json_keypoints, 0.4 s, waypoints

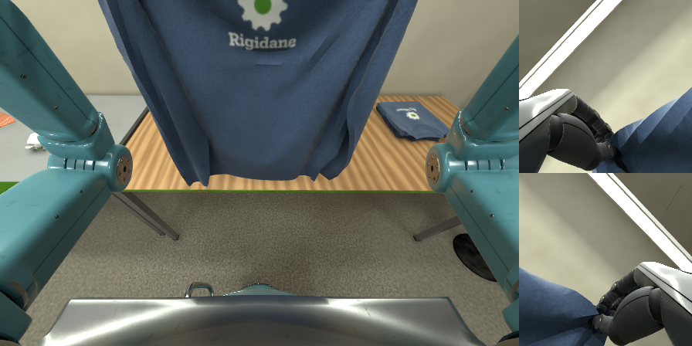R 504 -227 683, 93 -1 -37, 37 -1 93, 0, tips 15 43 122, 20 57 125, 3 57 124. L 509 204 681, 93 0 -37, -37 0 -93, 0, tips 12 -44 122, 20 -55 125, 4 -56 125. Base. Head 0 52. Camera 118 0 639, 62 0 -79, 0 -100 0
{"right": {"points": [392.1, -226.5, 727.0, 499.8, -227.0, 673.2, 507.2, -227.1, 691.8], "thumb": [15.2, 42.9, 122.1], "index": [20.4, 57.2, 125.2], "middle": [3.1, 56.5, 124.5]}, "left": {"points": [397.2, 204.7, 726.1, 504.8, 204.2, 672.0, 512.3, 204.1, 690.6], "thumb": [11.9, -44.4, 122.2], "index": [19.6, -55.5, 125.1], "middle": [4.2, -56.3, 125.4]}, "base": [0.0, 0.0, 0.000], "head": [-0.002, 0.908]}

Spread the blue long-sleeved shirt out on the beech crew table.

{"right": {"points": [391.3, -226.7, 727.3, 498.7, -227.3, 672.7, 506.4, -227.4, 691.6], "thumb": [19.0, 67.0, 109.9], "index": [19.7, 36.7, 115.7], "middle": [4.2, 47.0, 119.6]}, "left": {"points": [397.2, 204.8, 727.2, 504.5, 204.3, 672.4, 512.0, 204.2, 691.0], "thumb": [19.0, -70.2, 109.2], "index": [19.8, -35.4, 115.8], "middle": [4.8, -45.3, 119.9]}, "base": [0.3, 0.0, 0.000]}
